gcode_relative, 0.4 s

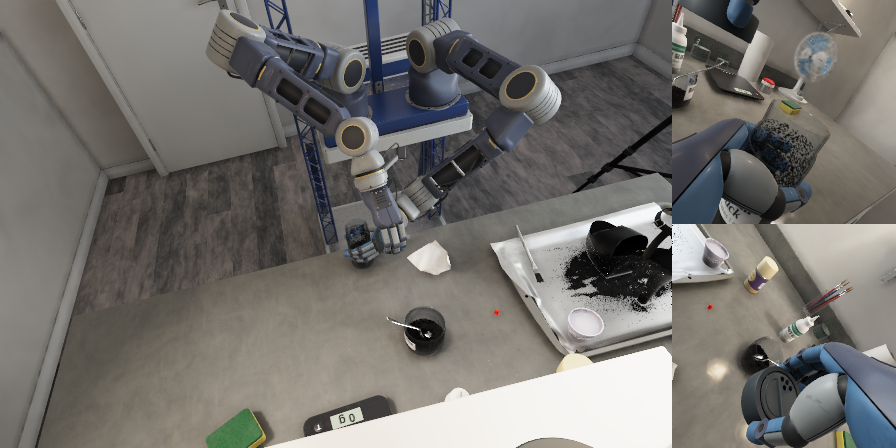R 730 -142 178, 1 -1 -100, 99 15 1, 54, tips 12 6 105, 18 72 105, 3 73 105, -10 67 102. L 634 -225 73, -16 -96 -21, -99 16 0, 31, tips 13 -20 102, 17 -72 107, 4 -55 105, -11 -63 102. Camera 1288 -267 853, -68 2 -73, 19 97 -15

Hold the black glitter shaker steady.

T1 G91 G1 X-63.7 Y-39.9 Z-5.8 A0.1 B0.3 C2.0 S38.9
T2 G91 G1 X0.0 Y0.0 Z0.0 A0.0 B0.0 C0.0 S15.9
T2 M100 (thumb) -0.8 0.9 1.0
T2 M100 (ring) 1.0 0.6 -0.7
